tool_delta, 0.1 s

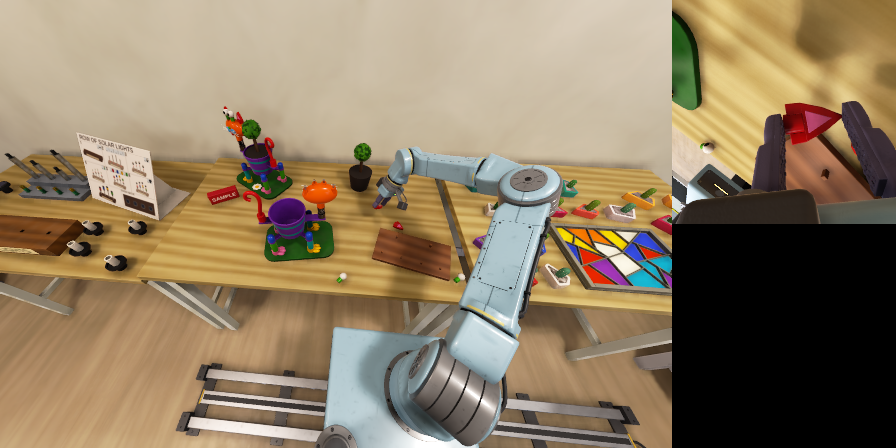R 152 605 586, -41 91 -9, 74 39 54, 41. Base. Camera 694, 0 78 63, 100 0 0

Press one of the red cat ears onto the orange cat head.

R508491511503504482490
